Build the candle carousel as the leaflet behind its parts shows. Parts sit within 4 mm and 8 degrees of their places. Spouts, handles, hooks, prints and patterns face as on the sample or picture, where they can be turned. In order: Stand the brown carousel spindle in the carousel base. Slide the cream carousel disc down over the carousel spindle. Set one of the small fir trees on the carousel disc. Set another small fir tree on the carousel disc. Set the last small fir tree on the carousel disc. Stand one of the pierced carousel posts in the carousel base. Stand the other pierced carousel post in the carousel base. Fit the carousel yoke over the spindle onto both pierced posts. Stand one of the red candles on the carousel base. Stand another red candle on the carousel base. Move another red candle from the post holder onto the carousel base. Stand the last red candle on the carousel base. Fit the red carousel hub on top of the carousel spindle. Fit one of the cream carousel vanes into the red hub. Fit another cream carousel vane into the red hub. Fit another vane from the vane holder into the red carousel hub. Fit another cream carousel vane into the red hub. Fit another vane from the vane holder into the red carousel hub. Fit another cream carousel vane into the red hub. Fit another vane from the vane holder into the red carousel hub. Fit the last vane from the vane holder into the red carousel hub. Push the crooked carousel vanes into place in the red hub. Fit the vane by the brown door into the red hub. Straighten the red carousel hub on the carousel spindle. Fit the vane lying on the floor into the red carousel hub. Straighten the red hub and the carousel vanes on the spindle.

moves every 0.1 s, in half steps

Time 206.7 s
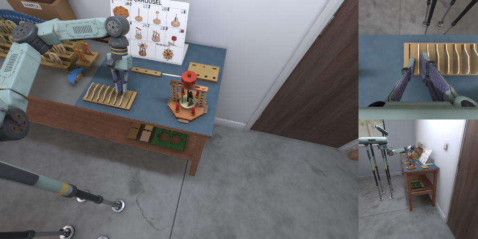C559 R442653382489590457403500525014e359613411

hold
R500506500
R500514500
R500526500
R500532500499500498500
R500528500
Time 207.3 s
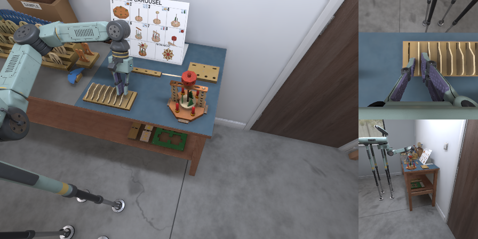C559 R442657382489590457403500525014e359615411

R500520500
R500512500
R500506500
hold
R500502500500500500486
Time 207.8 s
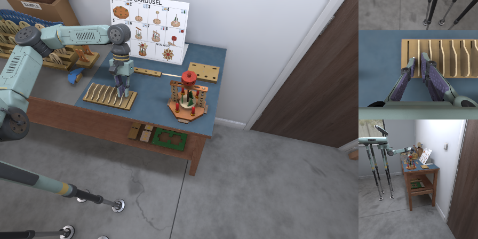C559 R442660382490590457403501525014e358617411

hold
hold
hold
hold
hold
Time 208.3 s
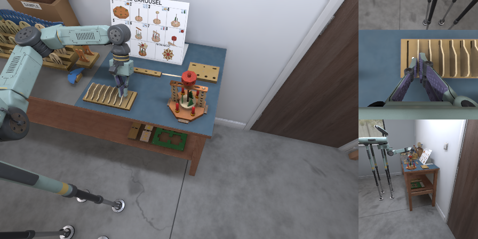C559 R441661382490590457403500525003e358617411

hold
hold
hold
hold
R502486499
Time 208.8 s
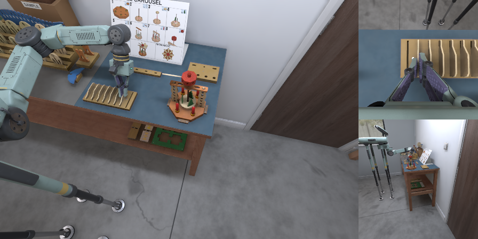C559 R441661382489590457403500525003e358617411

R504470501
R521450508499498498500
R540438514500496494500
R552442519498486486500
R557452520497478478500
